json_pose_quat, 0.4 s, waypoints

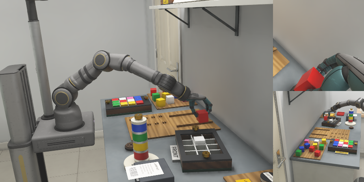R 655 -237 1038, 27 0 -96, 96 -5 27, 37, tips 12 13 104, 18 63 105, 3 63 105. Base. Camera 230 -1335 1493, 13 95 -28, 99 -15 -7
{"arm": {"position": [0.655, -0.237, 1.038], "rotation": [0.095, 0.717, 0.684, 0.096], "gripper": 0.037, "thumb": [0.012, 0.013, 0.104], "index": [0.018, 0.063, 0.105], "middle": [0.003, 0.063, 0.105]}, "base": [0.000, 0.000, 0.000]}

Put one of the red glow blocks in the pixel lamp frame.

{"arm": {"position": [0.664, -0.297, 1.018], "rotation": [0.093, 0.764, 0.634, 0.079], "gripper": 0.022, "thumb": [0.013, 0.028, 0.102], "index": [0.018, 0.054, 0.103], "middle": [0.003, 0.058, 0.104]}}
